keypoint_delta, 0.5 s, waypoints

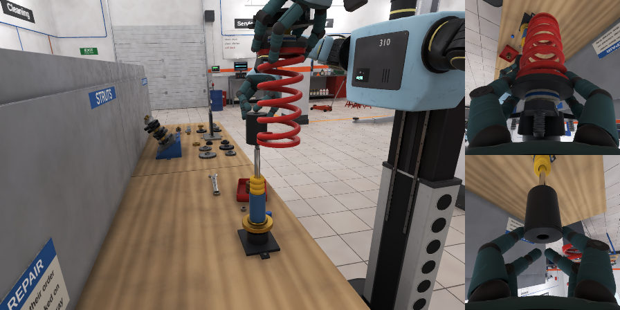R 52 108 671, -28 79 -55, 89 0 -45, 49, tips 19 -32 131, 19 34 132, -19 11 126, -19 -9 126. L 87 -27 501, -35 85 40, -75 1 -66, 66, tips 20 38 130, 19 -44 131, -19 -43 131, -19 43 131. Base. Camera 1264, -1 31 95, 100 3 0

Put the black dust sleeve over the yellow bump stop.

R502570501512500493487500506t500510498i498482496m500507502r500493502 L502495500511500510488500490t499463489i500561473m500559474r500440474 B500500500
